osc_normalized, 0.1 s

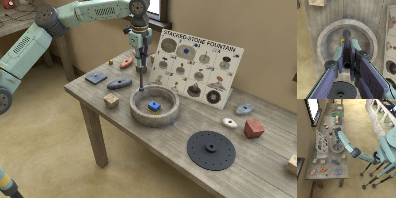R 745 -273 246, -1 0 -100, 100 3 -1, 9. Base. Camera 123 -851 785, 57 49 -66, 65 -76 0

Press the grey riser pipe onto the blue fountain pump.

[0.002, -0.119, -0.043, 0.003, -0.001, 0.102, 0.99, 0.000, 0.000, 0.000]
